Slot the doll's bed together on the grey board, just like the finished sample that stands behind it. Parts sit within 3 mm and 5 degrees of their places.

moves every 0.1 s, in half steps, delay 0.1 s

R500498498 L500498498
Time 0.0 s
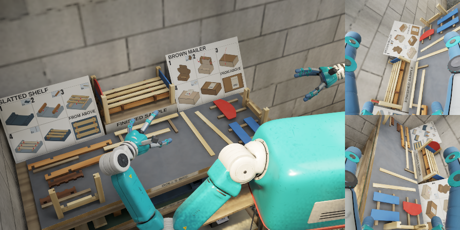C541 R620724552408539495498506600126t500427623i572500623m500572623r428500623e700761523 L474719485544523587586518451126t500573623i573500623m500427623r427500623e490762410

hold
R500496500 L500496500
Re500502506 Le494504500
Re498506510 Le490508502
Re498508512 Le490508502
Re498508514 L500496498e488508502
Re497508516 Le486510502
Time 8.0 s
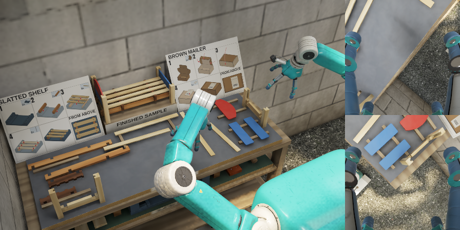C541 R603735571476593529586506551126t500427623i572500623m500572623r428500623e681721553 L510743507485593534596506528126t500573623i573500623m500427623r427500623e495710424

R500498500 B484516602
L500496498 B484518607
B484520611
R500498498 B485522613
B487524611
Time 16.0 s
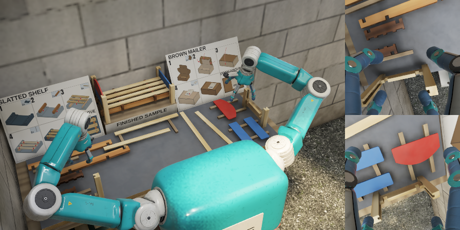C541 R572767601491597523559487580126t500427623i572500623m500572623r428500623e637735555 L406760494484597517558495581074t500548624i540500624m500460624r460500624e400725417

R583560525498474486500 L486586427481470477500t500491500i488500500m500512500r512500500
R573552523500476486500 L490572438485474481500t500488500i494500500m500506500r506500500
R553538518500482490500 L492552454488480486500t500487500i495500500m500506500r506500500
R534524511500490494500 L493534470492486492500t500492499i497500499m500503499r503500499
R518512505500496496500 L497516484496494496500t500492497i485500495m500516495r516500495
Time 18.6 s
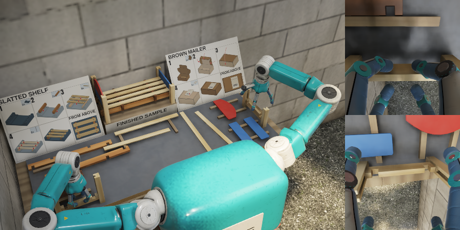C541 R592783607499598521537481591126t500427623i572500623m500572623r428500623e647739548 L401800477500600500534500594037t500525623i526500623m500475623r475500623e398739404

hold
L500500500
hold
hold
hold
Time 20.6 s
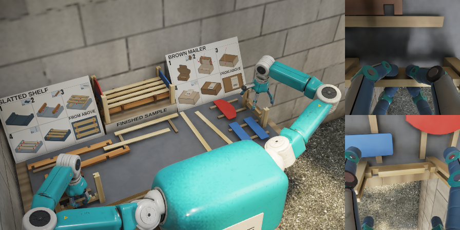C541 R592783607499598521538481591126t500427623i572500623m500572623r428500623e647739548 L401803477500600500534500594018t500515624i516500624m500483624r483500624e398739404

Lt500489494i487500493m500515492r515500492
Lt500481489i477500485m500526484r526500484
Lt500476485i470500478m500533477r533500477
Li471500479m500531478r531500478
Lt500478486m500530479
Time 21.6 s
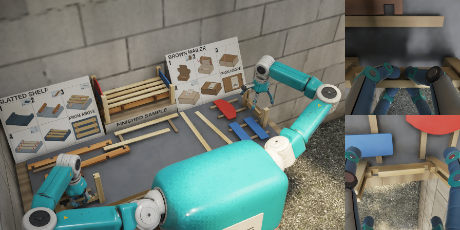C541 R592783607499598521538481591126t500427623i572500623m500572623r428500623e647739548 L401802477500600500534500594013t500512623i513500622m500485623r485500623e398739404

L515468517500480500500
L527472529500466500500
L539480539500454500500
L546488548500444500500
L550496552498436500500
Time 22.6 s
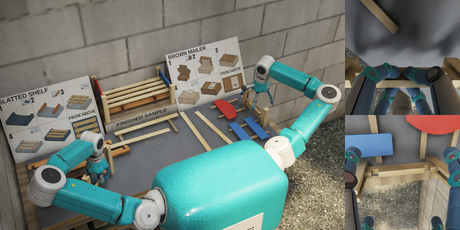C541 R592783607499598521538481591126t500427623i572500623m500572623r428500623e647739548 L421795498499600500451500587013t500512623i513500622m500485623r485500623e401720431

L552498554500434500500e531472575
L550502552500438500500
L542506545500446500500e526490561
L529514533502460500500e503518544
L519522521502474500500e483540527
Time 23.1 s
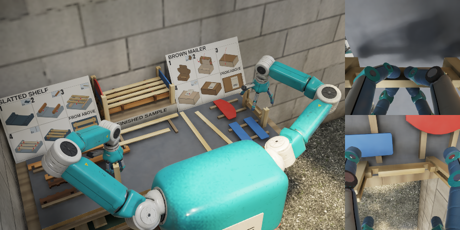C541 R592783607499598521538481591126t500427623i572500623m500572623r428500623e647739548 L435796513499600500411499546013t500512623i513500622m500485623r485500623e409714451

L508522508502486500500e481540517
L502520502e488526508
L502512498e494514504
Le496508502
L500498498500500500500
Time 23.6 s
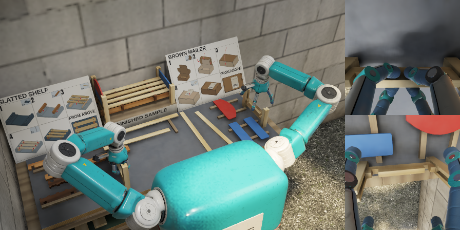C541 R592783607499598521537481591126t500427623i572500623m500572623r428500623e647739548 L437802516499600500406499534013t500512623i513500622m500485623r485500623e406721455

hold
hold
hold
R502496498500498500500t500504500i496500500m500496500r504500500 Lt500483490i477500485m499524485r524500485
R504494498t500512500i488500500m500488500r512500500 Lt500494497i492500496m500509496r509500496
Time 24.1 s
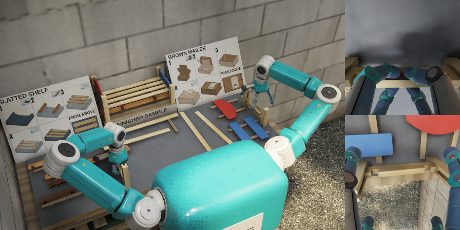C541 R592783607499598521538481591126t500427623i572500623m500572623r428500623e647739548 L437803516499600500406499534013t500512623i513500622m500485623r485500623e406722455

R506494498 Lt500501500i501500500m500499500r499500500
R506496498t500510499i490500499m500490499r510500499 Lt500502500i502500500m500498500r498500500
R504496498t500507499i490500499m500490499r510500499 L500494500t500503500i503500500m500497500r497500500
Rt500506500i489500500m500489500r511500500 L500488500t500503499i504500499m500496499r497500499
Rt500505500i488500500m500488500r512500500 L500474498t500513499i513500499m500488499r488500499
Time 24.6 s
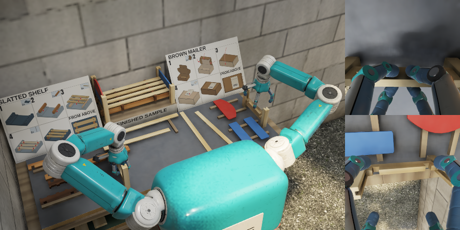C541 R593782607499598521537481591102t500442623i558500623m500558623r442500623e647739547 L437803516499600500406499534020t500515623i516500623m500483623r482500623e406721455

Rt500506500i487500500m500487500r513500500 L500458498t500513500i513500500m500488500r488500500
Rt500507500i488500500m500488500r512500500 L502446498t500510500i509500501m500492500r492500500
Rt500508500i488500500m500488500r512500500 L502444500t500503500
Rt500508500i488500500m500488500r512500500 L500454500
Rt500508500i488500500m500488500r512500500 L500468498
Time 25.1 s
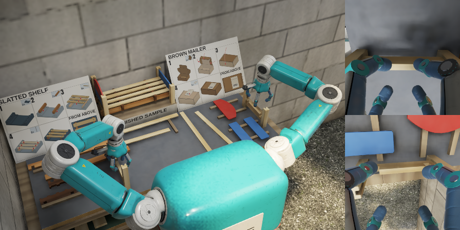C541 R593782607499598521537481591076t500451623i540500623m500540623r460500623e647739547 L438792516499600500406499534043t500528623i528500623m500472623r472500623e407718452

Rt500511500i489500500m500489500r511500500 L500484498
Rt500512500i495500500m500495500r505500500
Rt500512500i495500500m500495500r505500500
Rt500509500i499500500m500499500r501500500
Rt500508498i485500495m500485495r515500495
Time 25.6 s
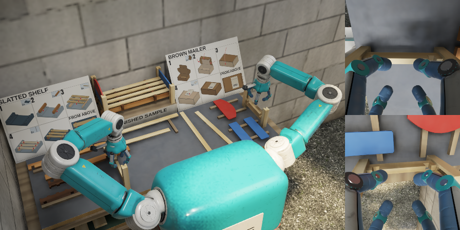C541 R593782607499598521537481591047t500467623i528500623m500528623r472500623e647739547 L437788516499600500406499534043t500528623i528500623m500472623r472500623e407717451

Rt500503500i499500500m500499500r501500500
R500500500t500506498i491500497m500491497r509500497
R500506506492498500500t500501501i505500502m500505502r495500502
R498516512484498499500t500500501
R497530516478500497500
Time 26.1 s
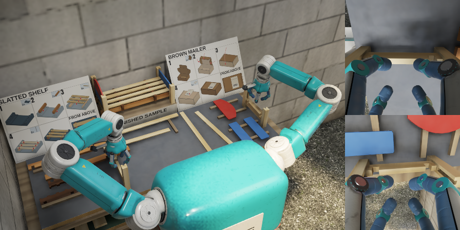C541 R593783608499598519536483592031t500476622i520500621m500520621r480500621e646739548 L437788516499600500406499534043t500528623i528500623m500472623r472500623e407717451

R497542516478500497500i503500501m500503501r497500501
R500550514482500499500
R500554508490500500500
R500550502496500500500 L502496498
R500542500
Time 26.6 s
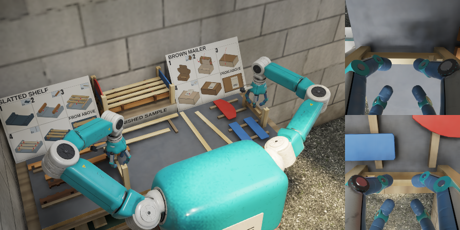C541 R593794611500600502536498593038t500474623i525500623m500525623r475500623e640745555 L437788516499600500406499534043t500528623i528500623m500472623r472500623e407717451

R502530500
R502520498
R500508498
hold
hold
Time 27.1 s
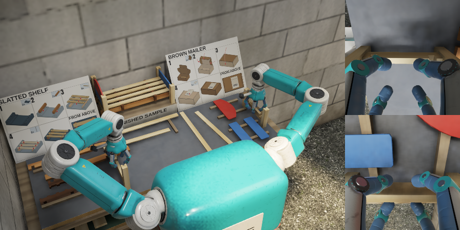C541 R593803612501600501536499593038t500474623i525500623m500525623r475500623e640748556 L438788516499600500406499534043t500528623i528500623m500472623r472500623e407717451

hold
Rt500505500i495500500m500495500r505500500
hold
Rt500505500i495500500m500495500r505500500
Rt500505500i495500500m500495500r506500500
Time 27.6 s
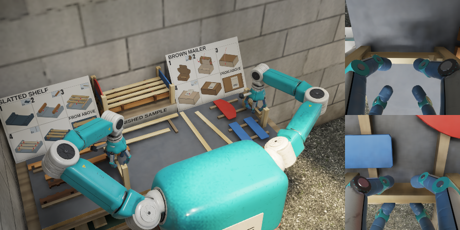C541 R593803612500600501536499593032t500477623i523500623m500523623r477500623e640748556 L438788516499600500406499534043t500528623i528500623m500472623r472500623e407717451

Rt500505500i495500500m500495500r505500500
Rt500505500i495500500m500495500r506500500
Rt500505500i494500500m500494500r506500500
Ri494500500m500494500r504500500
Rt500504498i494500497m500493497r507500497
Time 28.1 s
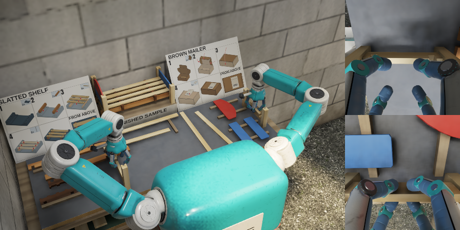C541 R593803612500600501536499593020t500484624i517500624m500517624r484500624e640748556 L438788516499600500406499534043t500528623i528500623m500472623r472500623e407717451

Rt500512493i482500489m500482489r519500489
Rt500520487i472500480m500472479r529500479
Rt500521486i471500478m500470478r530500477
Ri472500479m500471479r529500479
hold
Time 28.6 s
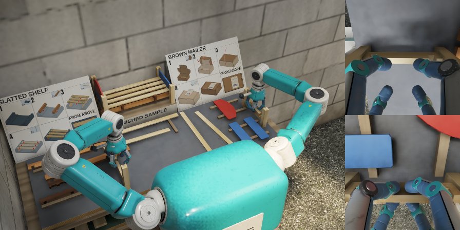C541 R593803612500600501536499593014t500486622i514500622m500514623r486500623e640748556 L438788516499600500406499534043t500528623i528500623m500472623r472500623e407717451

Rt500519488
hold
hold
R500486498 L496482502504506502500t500509500i509500500m500491500r491500500e496504496
R500476498502500500500 L492462506508514504500t500518500i518500500m500483500r483500500
R498460496510500500500 L486436510512522506500t500525500i525500500m500475500r475500500
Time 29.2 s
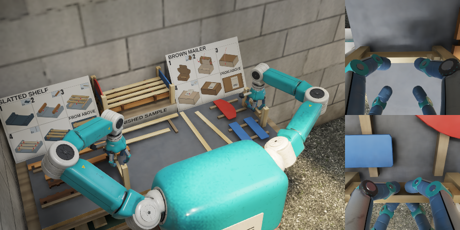C541 R593802612500600501536498593014t500487622i514500622m500514623r486500623e640748556 L437786516498600502407498537051t500532623i532500623m500468623r468500623e407717451

R494450492518500501500 L481412515518530509500t500526500i527500500m500473500r473500500
R485442483530500503500 L479394517522538511500e499488468
R475442475540500503500 L475386519524544511500e499492470
R457454463538500505500 L477396517524546513500e497494470
R440466452530500507500 L484410513526548513500e495498470
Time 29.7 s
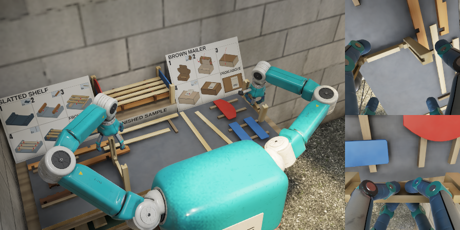C541 R588789608498596527536476590014t500487622i514500622m500514623r486500623e646742550 L431760521494597521425481564109t500561623i561500624m500439623r439500623e407714443

R422480439516498509500 L490436510528550513500e489506464
R408490429504498510500 L494454506530552513500e485516459
R403496425498498510500e463502535 L500468500532554515500
R403498425496496510500e453502540 L502474498532556515500
R403498425496496510500e440506546 L502478498532556515500
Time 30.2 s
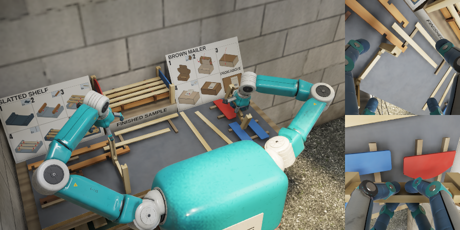C541 R567786592490593536537470588014t500487622i514500622m500514623r486500623e642741553 L430746524498589546462457582110t500562623i561500623m500439623r439500623e404717433

R401502425494498508500e428510552 L502478496530556515500
R400508427488498504500e408508553 L502478494530556515500
R400514427482498497500e394510552 L502478488530556513500
R402518429476500491500 L501478482532556513500
R402524429472500487500 L501476478532556515500
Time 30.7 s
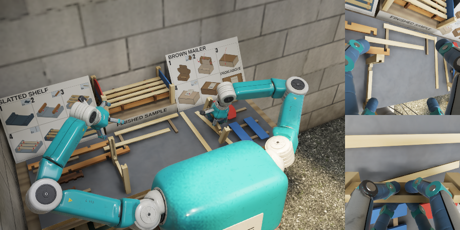C541 R537788570486596524536482592014t500487622i514500622m500514623r486500623e620743566 L431740523520572567517430570110t500562623i561500623m500439623r439500623e400724421

R406530433472498485500 L503476474532556515500
R416530439474498485500 L503476474530556515500
R436532452480500489500 L503476474532556515500
R457532467486500494500 L503476474532556515500
R479526483 L503478476528552513500
